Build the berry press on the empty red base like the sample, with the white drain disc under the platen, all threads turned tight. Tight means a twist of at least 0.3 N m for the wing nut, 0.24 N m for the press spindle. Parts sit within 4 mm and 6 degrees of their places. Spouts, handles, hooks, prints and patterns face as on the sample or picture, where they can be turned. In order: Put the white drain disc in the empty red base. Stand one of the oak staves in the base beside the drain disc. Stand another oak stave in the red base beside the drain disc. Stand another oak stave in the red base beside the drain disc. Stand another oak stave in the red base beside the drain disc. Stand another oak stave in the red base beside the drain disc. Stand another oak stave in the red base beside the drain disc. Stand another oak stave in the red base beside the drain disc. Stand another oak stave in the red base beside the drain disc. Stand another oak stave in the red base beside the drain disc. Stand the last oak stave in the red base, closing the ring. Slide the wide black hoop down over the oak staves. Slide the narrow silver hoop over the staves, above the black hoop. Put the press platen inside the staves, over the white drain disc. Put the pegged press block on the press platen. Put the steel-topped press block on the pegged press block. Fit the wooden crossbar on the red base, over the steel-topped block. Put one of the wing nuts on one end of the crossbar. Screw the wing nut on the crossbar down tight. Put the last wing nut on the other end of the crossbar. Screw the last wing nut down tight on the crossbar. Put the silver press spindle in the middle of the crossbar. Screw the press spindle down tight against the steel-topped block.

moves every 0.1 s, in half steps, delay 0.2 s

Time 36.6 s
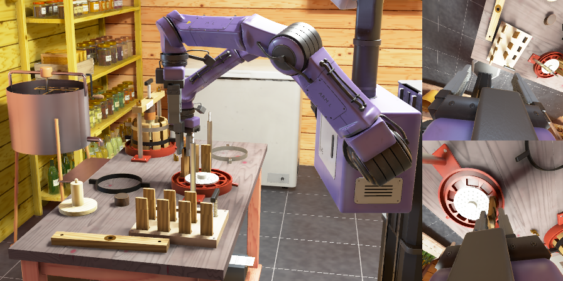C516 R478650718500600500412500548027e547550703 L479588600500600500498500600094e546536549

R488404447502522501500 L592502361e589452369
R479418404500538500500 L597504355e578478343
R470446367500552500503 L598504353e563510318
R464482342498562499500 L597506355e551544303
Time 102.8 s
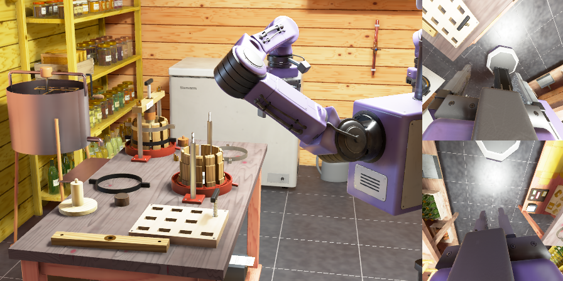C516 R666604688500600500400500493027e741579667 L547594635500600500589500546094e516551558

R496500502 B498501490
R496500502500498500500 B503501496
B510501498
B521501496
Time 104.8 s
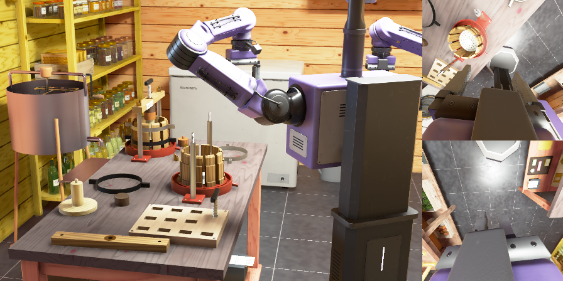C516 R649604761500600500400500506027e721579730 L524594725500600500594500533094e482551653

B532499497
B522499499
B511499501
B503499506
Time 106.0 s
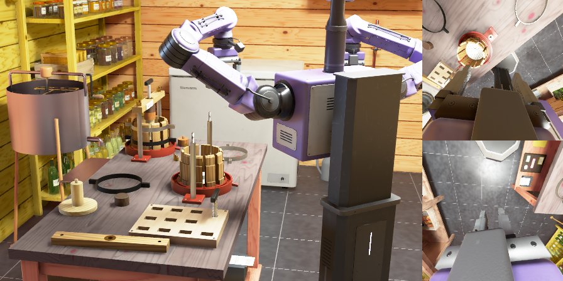C516 R626604786500600500400500491027e702579765 L508594730500600500588500547094e478551652

B500499572
B501499564
B501499551
B501499537
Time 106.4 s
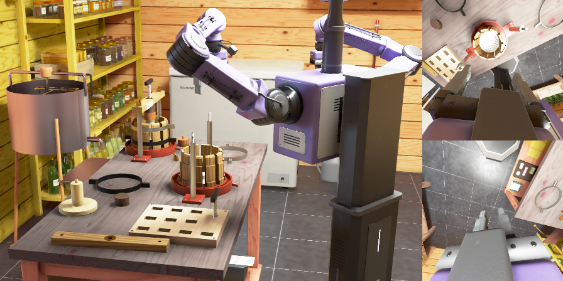C516 R603604788500600500405500470027e681578785 L499594709500600500576500565094e486551627

R503500500 B500499521
hold
R504500501 L502500504
hold
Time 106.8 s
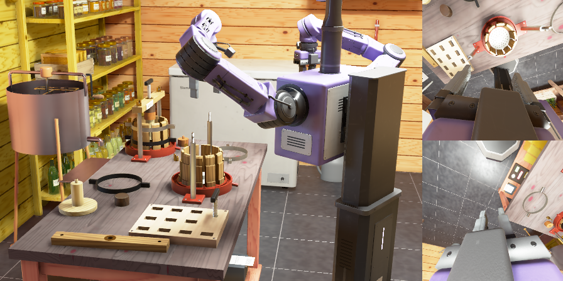C516 R590604788500600500409500459027e668578793 L496594697500600500568500573094e492552614

L500500503
hold
hold
hold
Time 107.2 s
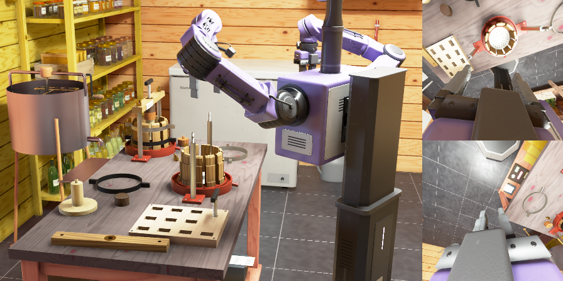C516 R590604788500600500409500459027e668579793 L496594698500600500568500573094e492551615

hold
hold
L490514503500514500460e485518503 B500500500
L478532503498532499460e469536506
L457560506497562498460e454558512
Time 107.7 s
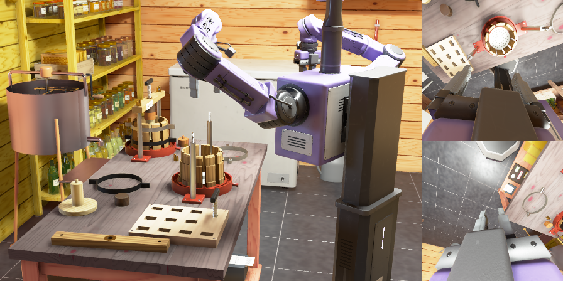C516 R590604788500600500409500459027e668579793 L496594698500600500568500573094e492551615

L437584509497586498478e453566514
L423604513494606498500e455566518
L416614513496616499500
L413618513494622501500
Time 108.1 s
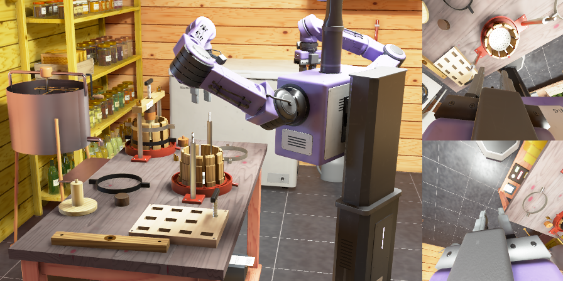C516 R590604788500600500409500459027e669579793 L489603699501600498589500546036e485561617

L413620513494624501500
L410620513495626503500
L409620515495626503500
L408620516496626505500e477566520
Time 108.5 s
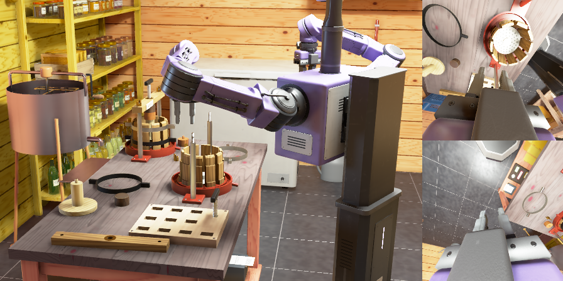C516 R590604788500600500409500459027e669579793 L477620701500600495599500488036e480569620

L408620516496626505500e479566519
L410622518498626506500e482568519
L410622518499624507500
L415620517499620507500
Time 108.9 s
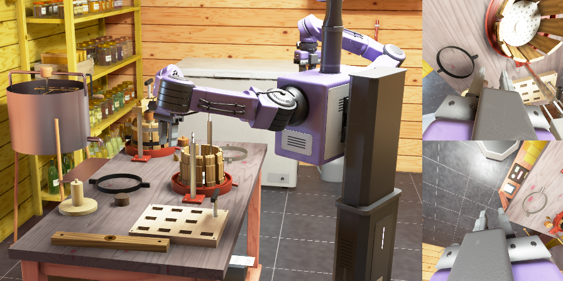C516 R590604788500600500409500459027e669579793 L463640704495600494568499426036e476579624

L422616515502608507500
L442598512501582506500
L463576509502552504500
L482544506
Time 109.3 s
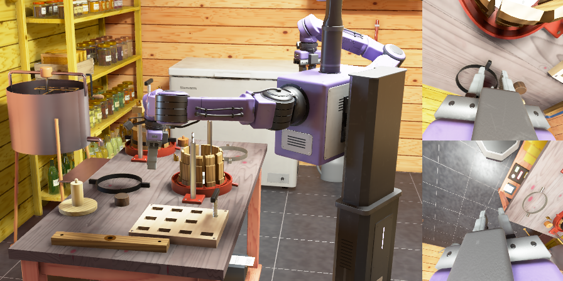C516 R590604788500600500409500459027e669579793 L449659706490599498507499400036e474588627

hold
hold
L500500500502500501500
hold
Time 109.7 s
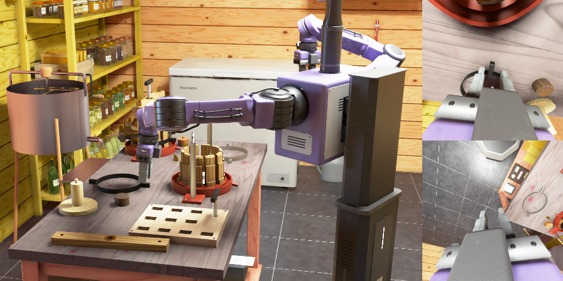C516 R590604788500600500409500459027e669579793 L444669707488599501484499401036e474592629

L500500500
hold
hold
L502512501
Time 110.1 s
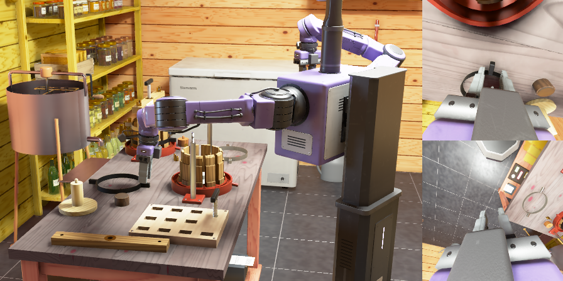C516 R590604788500600500409500459027e669579793 L444669707488599502484500401036e474592629

L503524502500502500500
L504534501
L503532502
L503522502500502500500
hold
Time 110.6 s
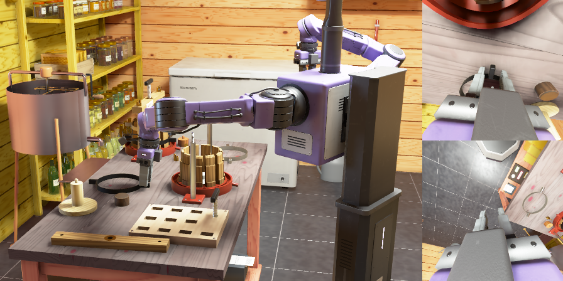C516 R590604788500600500409500459027e669579793 L444673708488599502483500401036e474593630

hold
hold
L500500500500500500464
hold
hold
